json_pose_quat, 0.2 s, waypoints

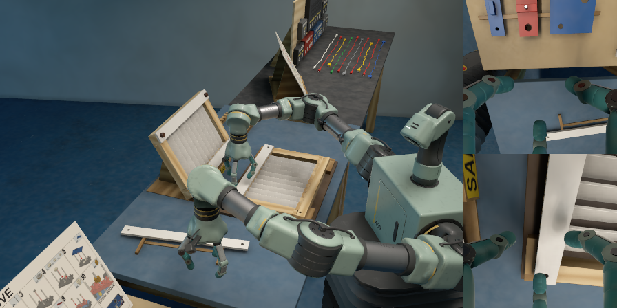R 413 -527 908, 1 -1 -100, -59 80 -1, 65, tips 0 -40 147, 35 20 146, -35 20 147. L 586 42 1030, 0 0 -100, 100 -4 0, 68, tips 0 42 147, 37 -21 146, -36 -21 146. Base. Camera 681 992 1886, -14 -86 -50, -99 16 0
{"right": {"position": [0.413, -0.527, 0.908], "rotation": [0.005, -0.312, 0.950, -0.006], "gripper": 0.065, "thumb": [0.000, -0.040, 0.147], "index": [0.035, 0.020, 0.146], "middle": [-0.035, 0.020, 0.147]}, "left": {"position": [0.586, 0.042, 1.030], "rotation": [0.002, 0.720, 0.694, 0.000], "gripper": 0.068, "thumb": [0.000, 0.042, 0.147], "index": [0.037, -0.021, 0.146], "middle": [-0.036, -0.021, 0.146]}, "base": [0.000, 0.000, 0.000]}

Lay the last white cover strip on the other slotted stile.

{"right": {"position": [0.459, -0.475, 0.902], "rotation": [0.008, -0.203, 0.979, -0.002], "gripper": 0.066, "index": [0.035, 0.021, 0.146]}, "left": {"position": [0.586, 0.042, 1.031], "thumb": [0.000, 0.041, 0.147]}}
